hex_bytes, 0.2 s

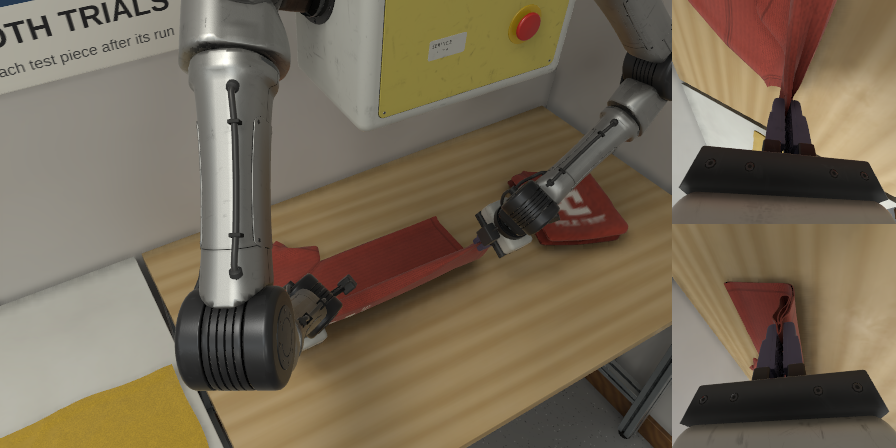R 301 891 869, -23 89 40, 44 46 -77, 4. L -76 892 652, -23 89 40, 45 46 -77, 4. Base. Camera 998, 0 70 72, 100 0 0

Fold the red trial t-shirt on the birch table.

7F490A854800800800FFF7FB903850800800800FFF800800800
